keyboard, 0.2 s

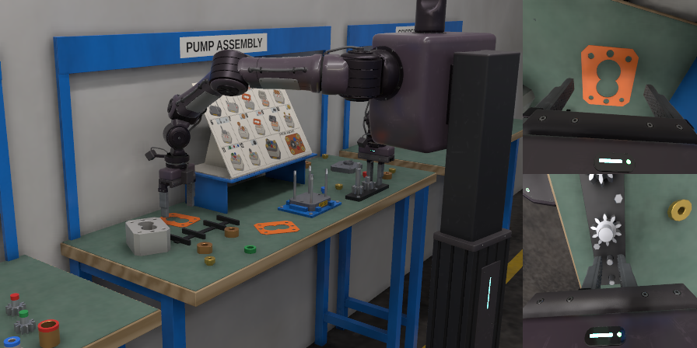R 380 561 2040, 0 100 0, -79 0 61, 23. L -234 556 1726, -1 100 0, 49 1 87, 110. Base. Camera 1444, 0 26 97, 100 -1 0

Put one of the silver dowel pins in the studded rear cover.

R> f1 x23
